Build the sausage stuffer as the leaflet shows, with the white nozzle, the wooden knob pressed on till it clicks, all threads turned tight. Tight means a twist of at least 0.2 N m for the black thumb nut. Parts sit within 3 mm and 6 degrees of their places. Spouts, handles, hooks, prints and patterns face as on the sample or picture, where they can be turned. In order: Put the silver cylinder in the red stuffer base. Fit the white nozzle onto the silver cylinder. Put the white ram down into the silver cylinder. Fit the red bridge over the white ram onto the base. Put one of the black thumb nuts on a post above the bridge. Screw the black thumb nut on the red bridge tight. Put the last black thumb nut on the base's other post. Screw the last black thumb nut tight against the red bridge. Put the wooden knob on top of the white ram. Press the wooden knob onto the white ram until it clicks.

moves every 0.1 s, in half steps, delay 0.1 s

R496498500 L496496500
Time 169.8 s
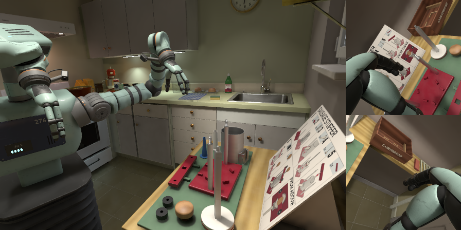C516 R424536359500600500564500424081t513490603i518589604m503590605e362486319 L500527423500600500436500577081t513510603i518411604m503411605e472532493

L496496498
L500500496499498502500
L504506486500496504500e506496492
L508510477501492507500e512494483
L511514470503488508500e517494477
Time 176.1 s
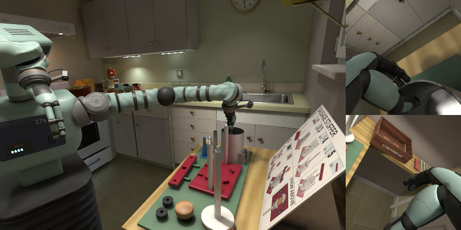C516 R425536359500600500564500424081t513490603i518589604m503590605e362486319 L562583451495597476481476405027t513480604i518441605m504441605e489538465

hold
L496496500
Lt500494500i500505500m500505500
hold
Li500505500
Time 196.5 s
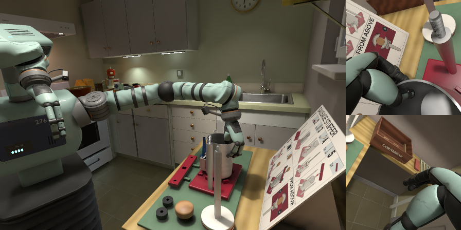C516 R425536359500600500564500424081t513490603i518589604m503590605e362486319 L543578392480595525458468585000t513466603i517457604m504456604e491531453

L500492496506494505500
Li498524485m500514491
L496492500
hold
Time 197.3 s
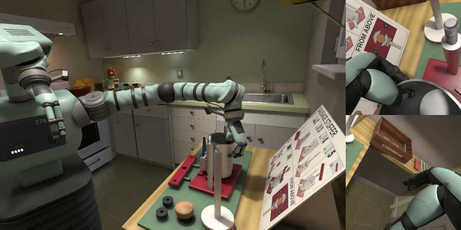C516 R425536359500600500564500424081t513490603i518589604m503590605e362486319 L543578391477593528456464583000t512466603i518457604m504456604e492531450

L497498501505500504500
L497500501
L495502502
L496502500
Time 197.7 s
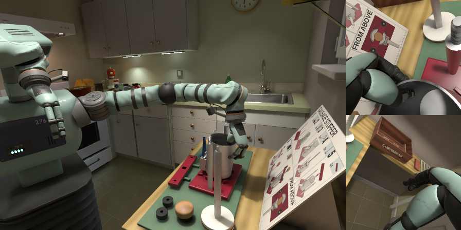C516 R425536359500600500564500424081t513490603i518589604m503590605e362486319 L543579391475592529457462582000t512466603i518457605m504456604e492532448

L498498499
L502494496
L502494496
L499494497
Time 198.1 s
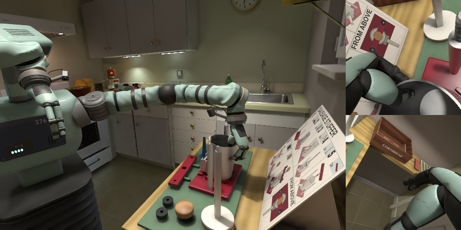C516 R425536359500600500564500424081t513490603i518589604m503590605e362486319 L544580390475592529457462582000t512466603i518457605m504456604e493533447

L498494499501500498500
L494492504498500495500
L488492508495500491500
L485492509493500490500
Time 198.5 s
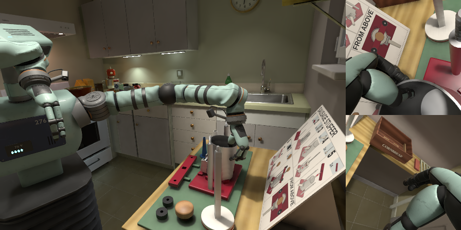C516 R425536359500600500564500424081t513490603i518589604m503590605e362486319 L544580391479594527456466583000t512466603i518457605m504456604e492532450

L485494509494500493500
L486492507496500494500
L489492504
hold
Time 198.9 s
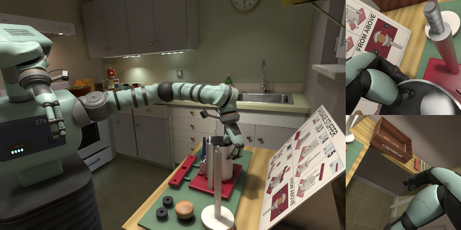C516 R425536359500600500564500424081t513490603i518589604m503590605e362486319 L542580392484596523454472584000t512466603i518457605m504456604e491531457

hold
hold
L496496500500500500500
hold
L496496500
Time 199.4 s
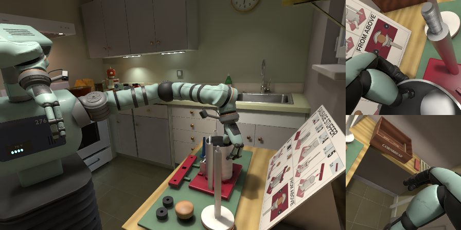C516 R425537359500600500564500424081t513490603i518589604m503590605e362486319 L542581392484596522454472584000t512466603i518457605m504456604e491531457

L496498500
hold
L496498500500500500500t505471484i498519490m500511494
Lt501489496i499507497m500504498
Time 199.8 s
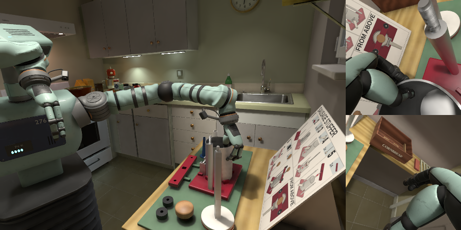C516 R424536359500600500564500424081t513490603i518589604m503590605e362486319 L542581392484596522454473584000t512466603i518457604m504456604e491532457

L498498499t500501500i500499500m500499500
Li500498500
Lt500501499i500498500m499497500
Lt500501499i500497500m499497500
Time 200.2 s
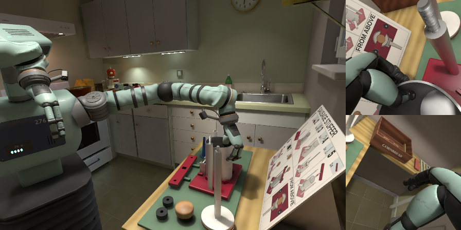C516 R424536359500600500564500424081t513490603i518589604m503590605e362486319 L542581392484596522454473584001t512469604i518456605m505455604e491532457

Lt500504499i500493500m499493500
L496496500t501509500i500490500m499491501
Lt501509501i500491501
Lt501505501m500495501
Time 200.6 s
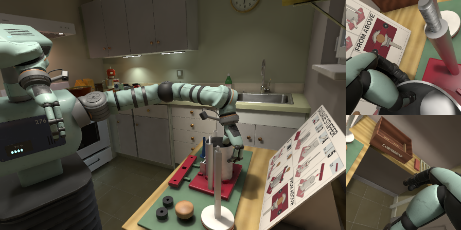C516 R424536359500600500564500424081t513490603i518589604m503590605e362486319 L542582392484596522454473584014t512474603i518448605m503448604e491532457

hold
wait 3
L498496499
hold
hold
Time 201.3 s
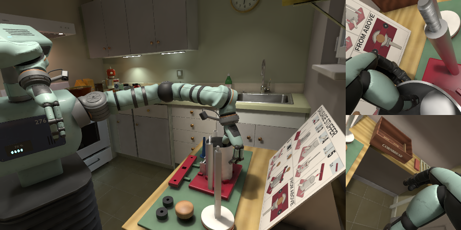C516 R424536359500600500564500424081t513490603i518589604m503590605e362486319 L542582392484596522454472584021t513478604i518444605m504444605e491532456

hold
L497482501
L497466501
L495448502
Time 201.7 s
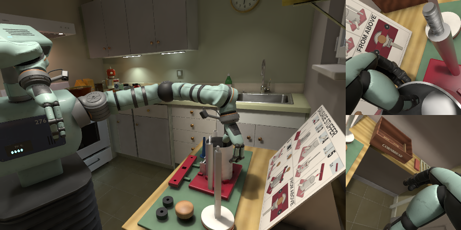C516 R425536359500600500564500424081t513490603i518589604m503590605e362486319 L542579392484596522454473584021t513478604i518444605m504444605e491532456

L494430499t500502500i500497500m500497500
L484422493497502501500t500508500i500491500m500491500
L469420486492504503500t500509500i500490500m500490500
L450420475487506505500i500493500m500493500
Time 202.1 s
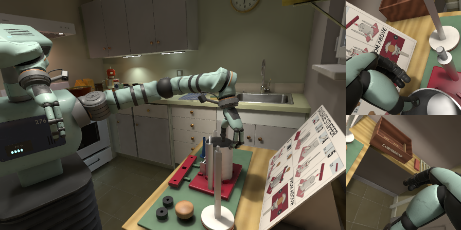C516 R424536359500600500564500424081t513490603i518589604m503590605e362486319 L539563390483597520455475586033t513483604i518438606m504437605e490526456

L433426463483508508500
L420438458481508509500
L411450454478510510500
L407464449477512512500e495492511
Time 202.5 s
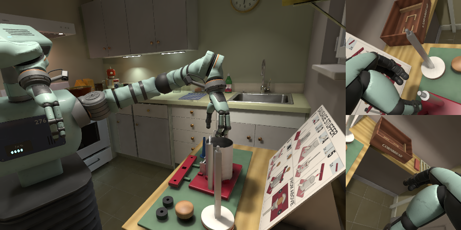C516 R424536359500600500564500424081t513490603i518589604m503590605e362486319 L525551382479597509461483591039t513486604i518435606m504435605e489523459

L407476447476512514500e497494507
L413488450478512514500e498498504
L423496457481512513500e501508503
L443498470485510509500
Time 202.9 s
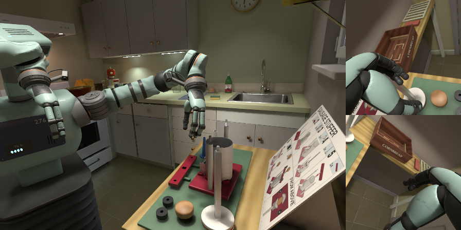C516 R424536359500600500564500424081t513490603i518589604m503590605e362486319 L504547369470595495472497596039t513487604i518435606m504435605e488522461

L463498481490506507500
L480498491
hold
hold
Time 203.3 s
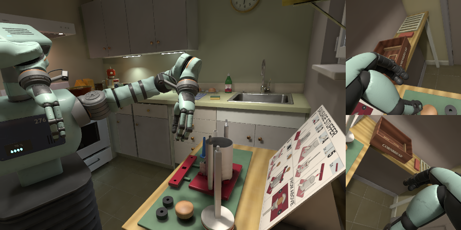C516 R424536359500600500564500424081t513490603i518589604m503590605e362486319 L500547367467594491474500597039t513487604i518435606m504435605e488522461

hold
B500502500
B499507500
B497514500
B495522500
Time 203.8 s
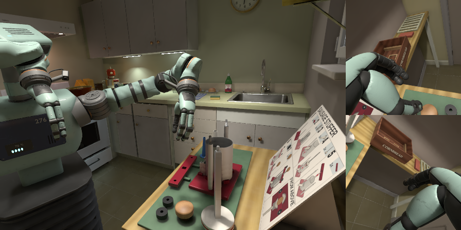C516 R426537360500600500564500424081t513490603i518589604m503590605e365486321 L501547368467594492474500597039t513487604i518435606m504435605e490522464

B494530500
B492536501
B491542501
B490549500
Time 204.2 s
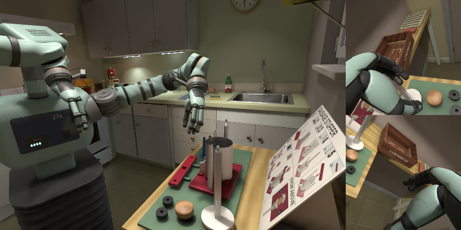C516 R436536374500600500565500424081t513490603i518589604m503590605e374486334 L511547382467594491474500597039t513487604i518435606m504435605e499522477

B489554500
B488558501
B487561501
B486564500
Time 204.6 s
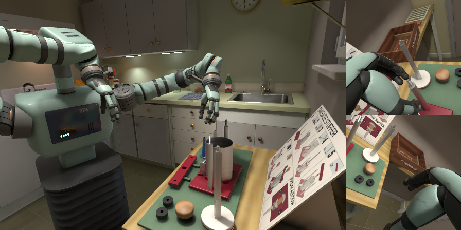C516 R452536394500600500565500424081t513490603i518589604m503590605e391486354 L528547402467594491474500597039t513487604i518435606m504435605e516522497

B486567500
B486568501
B486569501
B486568501
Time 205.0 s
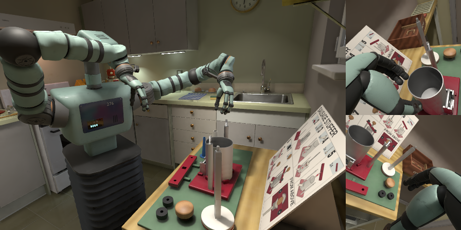C516 R472536419500600500565500424081t513490603i518589604m503590605e410486379 L547547427467594491474500597039t513487604i518435606m504435605e535522522

B486567501
B486565501
B487561500
B488557500
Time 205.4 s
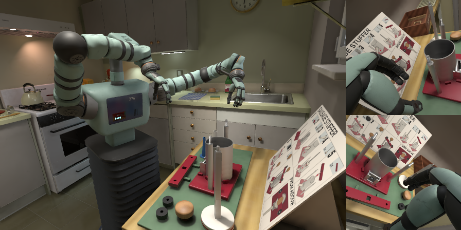C516 R490536443500600500565500424081t513490603i518589604m503590605e428486402 L565547451467594491474500596039t513487604i518435606m504435605e553522545

B489553501
B490548501
B491542500
B493536500
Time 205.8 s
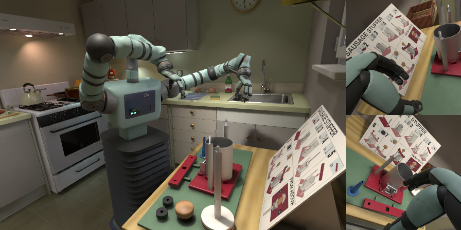C516 R504537460499600500565500424081t513490603i518589604m503590605e441486419 L579547468467594491474500596039t513487604i518435606m504435605e566522562

B494529500
B495522500
B497514500
B499507500
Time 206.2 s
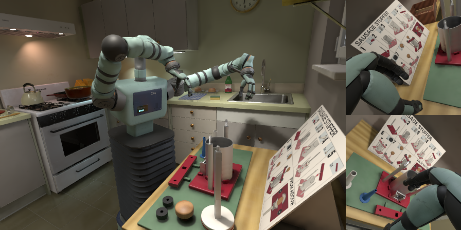C516 R510536469500600500565500424081t513490603i518589604m503590605e448486427 L585547477467594491474500596039t513487604i518435606m504435605e573522571

hold
hold
hold
hold
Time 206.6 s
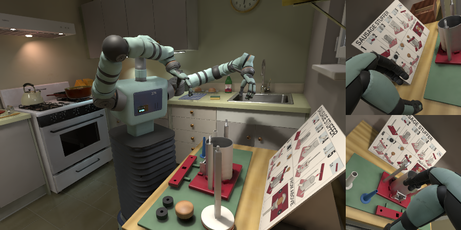C516 R510536468500600500565500424081t513490603i518589604m503590605e448486428 L585547476467594491474500596039t513487604i518435606m504435605e573522571

hold
hold
hold
hold
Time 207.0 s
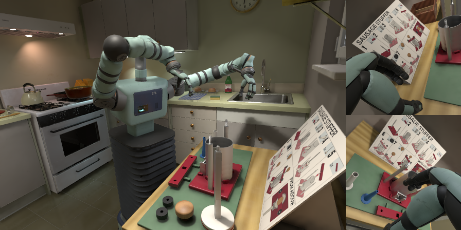C516 R510536469500600500565500424081t513490603i518589604m503590605e449486428 L585547477467594491474500596039t513487604i518435606m504435605e573522571

hold
R497498503503502499500
R499502508508504501500
R500506511518508504500e504508495
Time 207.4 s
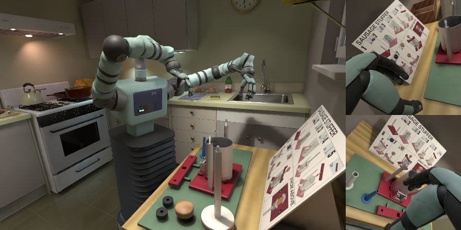C516 R510537469500600502564501423081t513490603i518589604m503590605e449486428 L585547477467594491474500596039t513487604i518435606m504435605e573522571

R502510516527512503500e501508492
R502512521535516505500e506514492
R503512528543522506500e508518488
R507510534551528508500e508522486
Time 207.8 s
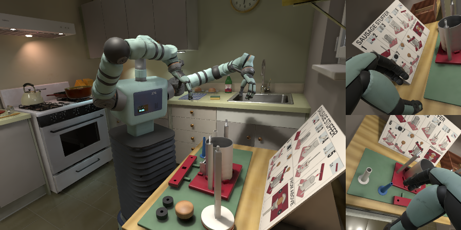C516 R511540475497596529553526419081t513490603i518589604m503590605e450489426 L585547477467594491474500596039t513487604i518435606m504435605e573522571

R511504540560534512500e506526481
R514496546570540514500e506528481
R523484547576548517500e509532480
R530470544582556522500e510538478
